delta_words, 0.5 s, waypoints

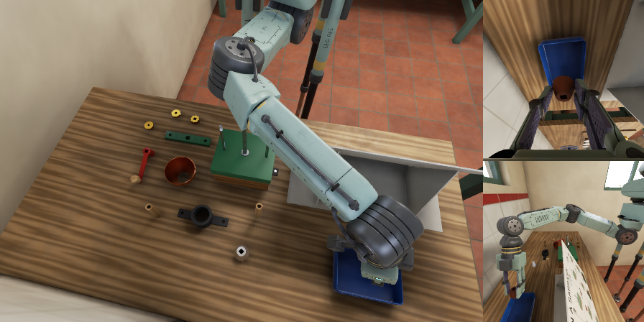R 267 580 55, 36 93 -10, 29 -1 96, 39. Base. Camera 725, -2 89 46, 100 2 0

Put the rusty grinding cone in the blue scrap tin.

R right 3 down 60 away 1 tipnear 1 ccw 4 close 6 B500500500
